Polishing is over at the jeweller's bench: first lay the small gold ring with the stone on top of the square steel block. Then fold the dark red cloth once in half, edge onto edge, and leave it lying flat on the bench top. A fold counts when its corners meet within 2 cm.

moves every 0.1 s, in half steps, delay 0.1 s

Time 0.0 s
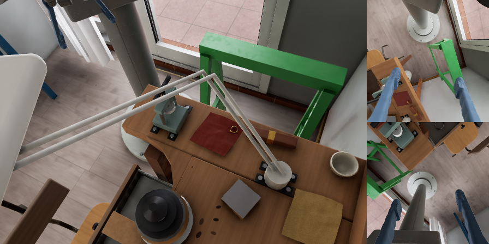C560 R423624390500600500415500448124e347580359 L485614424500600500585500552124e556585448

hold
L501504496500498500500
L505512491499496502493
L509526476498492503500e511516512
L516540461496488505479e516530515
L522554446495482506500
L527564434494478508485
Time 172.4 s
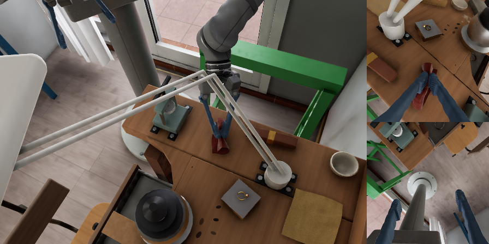C560 R423624390500600500415500448124e347579359 L503674333498576435401488490001e554597437

L493504502502506497500
hold
hold
L500500500
hold
hold
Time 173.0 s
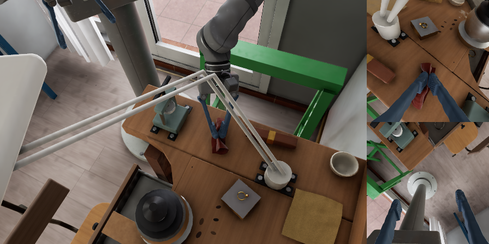C560 R423624390500600500415500448124e347579359 L502675333496577437401490494001e553597437

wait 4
L500498500
L501494498497500500500
L501492498
L501492498497500500510
L501494498497500500508
L501496498500500500521
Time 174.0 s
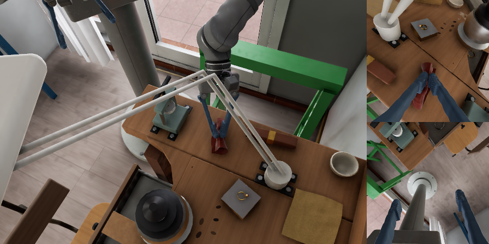C560 R423624390500600500415500448124e347579359 L502673333496576436401490494001e553597437

L503498500500500500500
L503498500500500500534
L503498500499500502500
L503496500499500504530
L503492500501500506500e504494508
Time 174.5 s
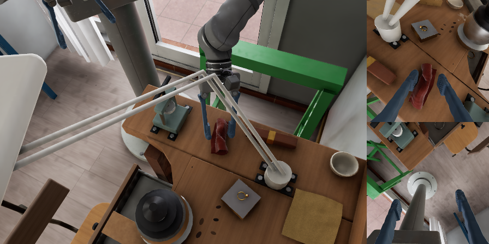C560 R423624390500600500415500448124e347579359 L502673333496576435401489494050e554597438

L506488499501500506511e504490508
L504486501501500506500
L504486501499500504500
L502490501499500504500
hold
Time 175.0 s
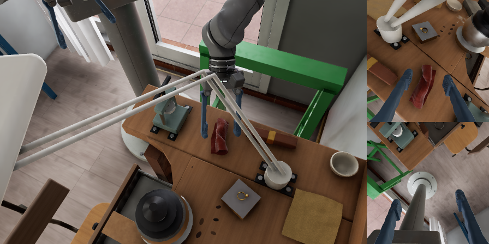C560 R423624390500600500415500448124e347579359 L503671333493576435401485494072e555596439

hold
hold
L499504502500506500470
L495506503500512500460
L492510507501522498460
L489512507502530497460
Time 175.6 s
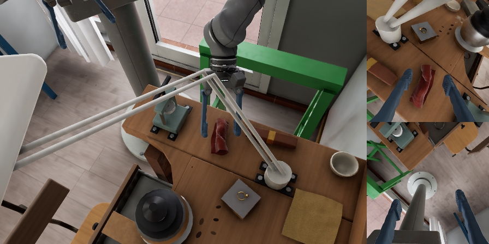C560 R423624390500600500415500448124e347579359 L503671333490576435401485497072e555596440

L491516508502532497460
L492518507504526498481
L493518505504520498500
L495514503504512498496
L496510502503508500500
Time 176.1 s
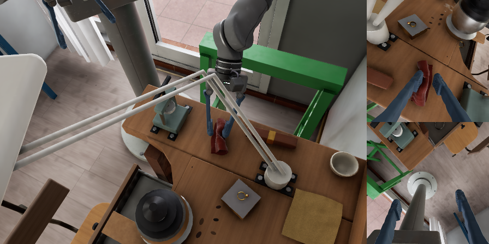C560 R423624390500600500415500448124e347579359 L501674335480577440402486515024e556596441

L497510500
L500512500503502500500e495496493
L500512500503500500500
L500512500503500500500
L500510500
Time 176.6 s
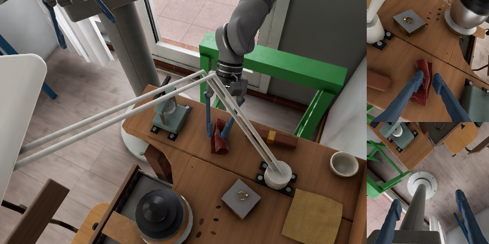C560 R423624390500600500415500448124e347579359 L500676335478579442403486518023e555596440

hold
hold
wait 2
L500502500500500500492
L499502502500500500486
hold
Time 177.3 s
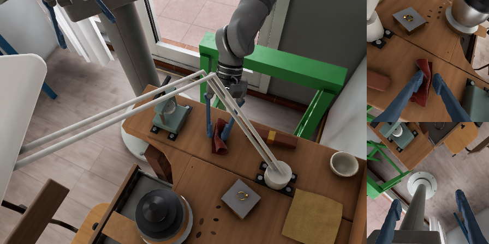C560 R423624390500600500415500448124e347579359 L500677335478579443403486518023e555597440

L497502500500500500481
hold
L497504500
hold
hold
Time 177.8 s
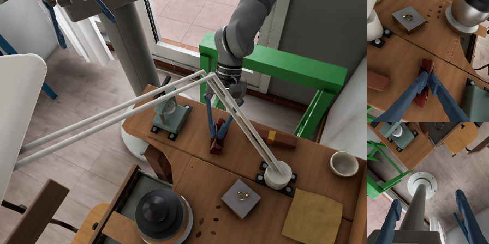C560 R423624390500600500415500448124e347579359 L500678335478579443403486518002e555597439

hold
hold
hold
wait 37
L503496500
L506488499497500498500
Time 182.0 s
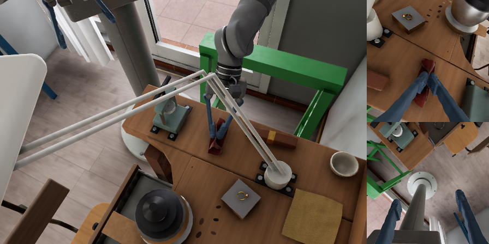C560 R423624390500600500415500448124e347579359 L500678335478579443403486518002e555597439

L508478499495502496500
L511468499492504494500
L516464500492504491500
L518464499492506491500
L521466499493506489500
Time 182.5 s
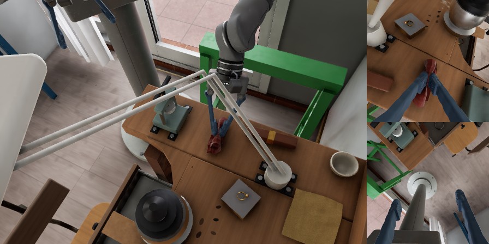C560 R423624390500600500415500448124e347579359 L502674335480578440403490520002e556595441

L524466496493506489500
L524466496493506487500
L525466494491506485500
L525466494491506483500
L526468493492506481500
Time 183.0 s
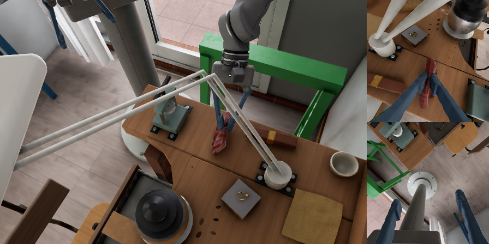C560 R423624390500600500415500448124e347579359 L506666335483576437403499525002e557592445

L527470491492506478500e496472505
L529474490492506478500
L526480490492506478500
L521486493492504481500
L514492496496502486500
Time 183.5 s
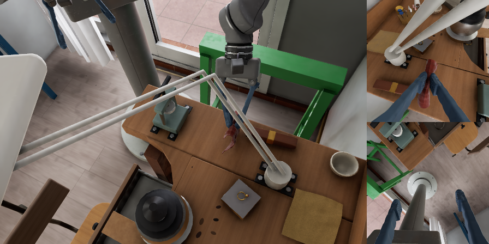C560 R423624390500600500415500448124e347579359 L512661333491574433405515529002e556587446

hold
hold
hold
hold
hold
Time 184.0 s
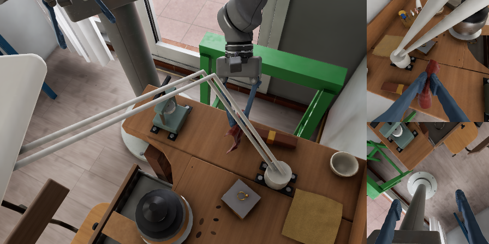C560 R423624390500600500415500448124e347579359 L514660332495573432407521529002e556586446

hold
hold
R500500500500500500460 L499504502501500498500
R500500500500500500460 L495510503
R500500500500500500460 L491518505501500496500
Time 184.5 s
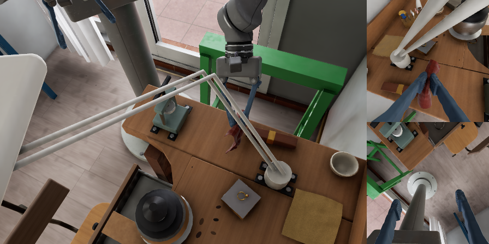C560 R423624390500600500415500448124e347579359 L514660332495573432407521529002e556586446

L484522508502500494500
L480522509502500494500
R500500500500500500460 L477520510502498494500
R500500500500500500460 L477520513504498495500
R500500500500500500460 L477518513504498495500
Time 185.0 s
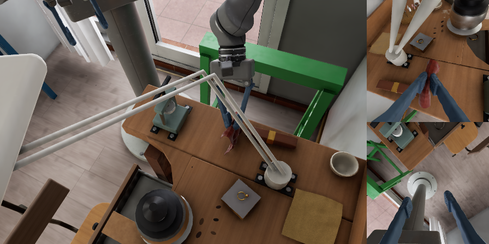C560 R423624390500600500415500448071e347579359 L511664334498574433407524529002e555587444

R500500500500500500475 L478516511
L483512509502500497500
hold
hold
hold
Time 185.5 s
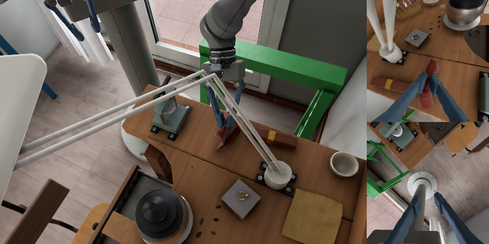C560 R423624390500600500415500448030e347579359 L507667336500575434408526529002e553587441

hold
hold
hold
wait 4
R500500500500500500540 L497504500498502496500
R500500500500500500540 L496506502499504492500
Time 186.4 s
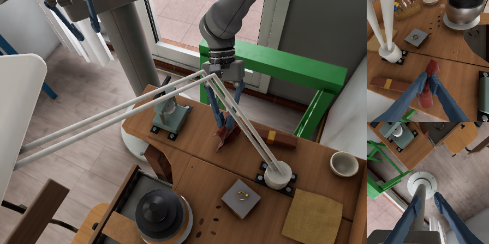C560 R423624390500600500415500448030e347579359 L507667336500575434408526529002e553587441

R500500500500500500540 L493512502500506484500
R500500500500500500540 L492516504501506480500e479484475
R500500500500500500540 L489518504502506478500
R500500500500500500540 L491518505505502478500
R500500500500500500540 L491518505506502479500
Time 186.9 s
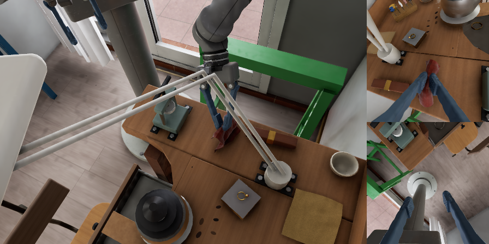C560 R423624390500600500415500448070e347579359 L505669337506575434413536533002e551585437

R500500500500500500540 L491518505508500481500
R500500500500500500540 L491518505509502482500
R500500500500500500531 L489518504507502485500
L492516504506502489500
L492512504503500492500
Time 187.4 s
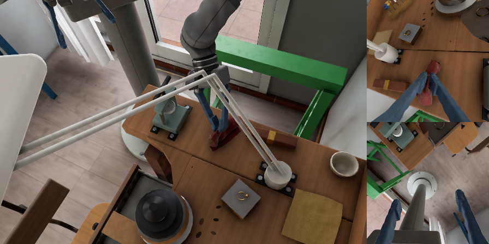C560 R423624390500600500415500448124e348579359 L503673338515577438418545536002e545582430

L496508502504500495500
hold
hold
hold
hold
hold
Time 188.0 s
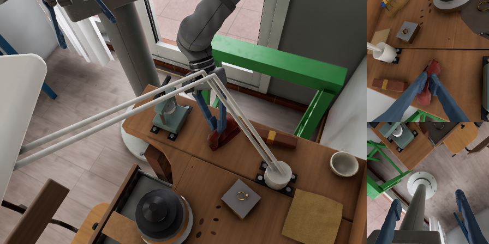C560 R423624390500600500415500448124e347579359 L502674338517577439420547537002e542582428

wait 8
L499502502
L496504502500498500500
L492508504502496501500
L489510504503494502500
L487510507505492507500
L485508509507492511500
L484504508506492515500
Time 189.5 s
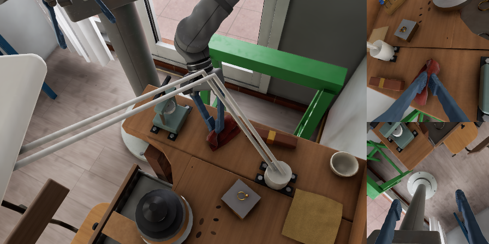C560 R423624390500600500415500448124e347579359 L501676339518579441418545535002e541582427

L483504509508494516500
L483504509508496519500
L481504511508498519500
L481504508507498521500
L483504509506498518500
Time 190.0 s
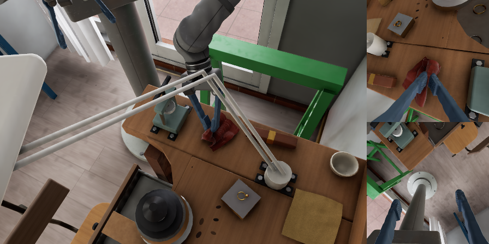C560 R423624390500600500415500448124e347579359 L497677341511583446412534533002e543584428

L485502506506500515500
L488502506504500511500
hold
hold
hold
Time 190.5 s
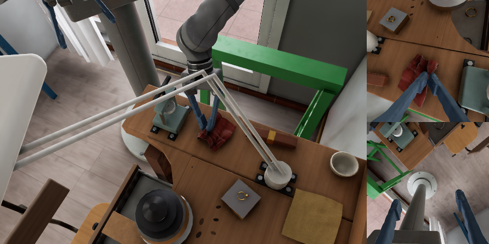C560 R423624390500600500415500448124e347579359 L494678342503586449409523534002e545586429

hold
L499500502502500507500
L496502502506500512510
L496502502506500515508e511506512
L493500502506500518518
L496496502503500515500
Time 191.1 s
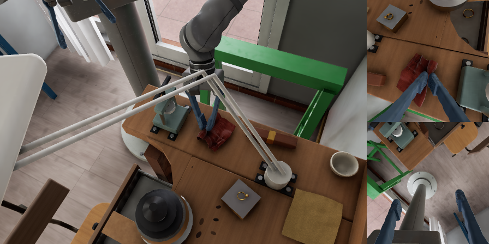C560 R423624390500600500415500448124e347579359 L494678342499587451408518534003e547588431

L497492500500502516514
L500490500498502512500
L501488498495502509509
L504482498493502509500
L507478498490504510525
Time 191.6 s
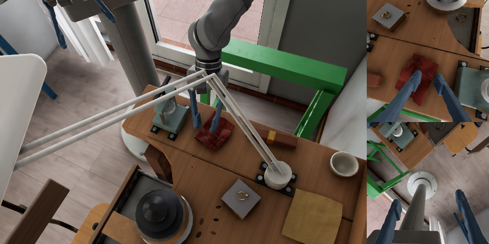C560 R423624390500600500415500448124e347579359 L493676342490587451407509535034e550589434

L509476495486504512500
L512478492483506512531
L516482487478506511500
L518484487477508510500
L517488488481506508500
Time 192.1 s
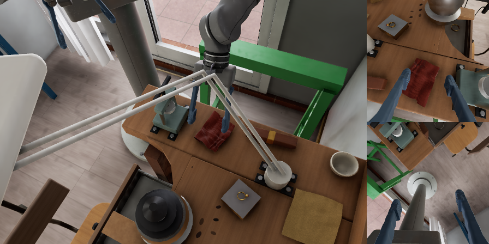C560 R423624390500600500415500448124e347579359 L495672341482580443407505537081e555593441

L513490490485504506500
L508494493491502505500
hold
hold
hold
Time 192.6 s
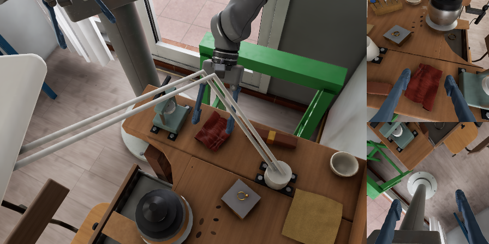C560 R423624390500600500415500448124e347579359 L498670339476573436408505540081e558597446

hold
L499504502501504498470
L497506500503508500460
L496512502506516499460
L495518503508520499460
L492522504511524499475
